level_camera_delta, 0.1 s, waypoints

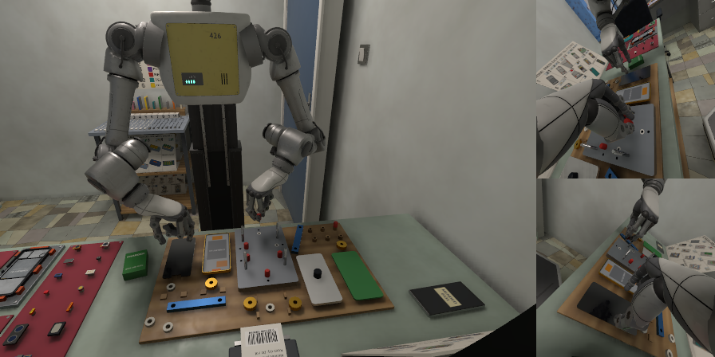R -246 464 566, 2 100 0, 100 -2 9, 33, tips 13 16 134, 16 85 136, 6 47 80, -11 43 71. L -24 447 657, -5 100 -3, 78 6 62, 4, tips 17 -39 134, 26 -59 135, 7 -61 135, -11 -47 60. Base. Camera 544, 0 45 89, 100 -1 0

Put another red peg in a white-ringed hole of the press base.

R500500500499500500499t500500500i500499499m500500500r500500500 L499536500499500500496t500488496i498506497m500507497r499501500 B501500500
